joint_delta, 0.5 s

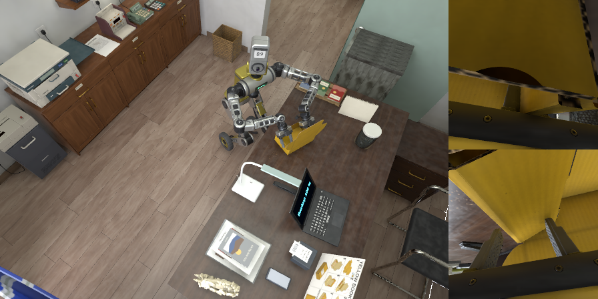R joints 91 31 -88 102 53 -82 77, 560 -99 836, 64 -4 -77, 7 100 1, 65. L joints 88 36 -93 100 52 -70 69, 575 124 793, 63 -4 -77, 5 100 0, 9. Torso joints 226. Base. Camera 1159 -1085 2540, -42 29 -86, 58 82 0

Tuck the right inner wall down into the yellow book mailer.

R471512461505460541523475 L493499494501481505512491 B500500500
